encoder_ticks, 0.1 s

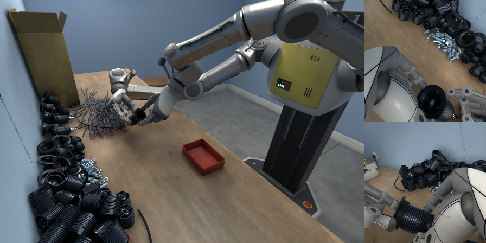R joints 55 18 45 40 -130 102 150, 747 -228 80, -32 76 -56, 86 48 16, 17, tips 15 26 134, 16 71 135, 7 48 68, -11 46 60. L joints 119 8 -120 65 -88 46 -8, 720 -196 107, 48 -62 -62, -47 -78 41, 34, tips 13 -15 134, 17 -83 135, 7 -48 68, -11 -47 60. Torso joints 548. Camera 934 392 455, -47 -72 -51, -85 53 4
2675,2250,2555,2505,570,3204,3758,17,15,26,134,16,71,135,7,48,68,-11,46,60,3406,2137,686,2784,1045,2568,1959,34,13,-15,134,17,-83,135,7,-48,68,-11,-47,60,548

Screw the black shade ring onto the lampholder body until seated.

2675,2249,2555,2509,570,3205,3762,2,18,66,118,24,32,116,7,48,68,-11,45,60,3405,2133,711,2869,738,2599,2006,19,14,-23,134,17,-76,135,7,-48,68,-11,-47,60,547
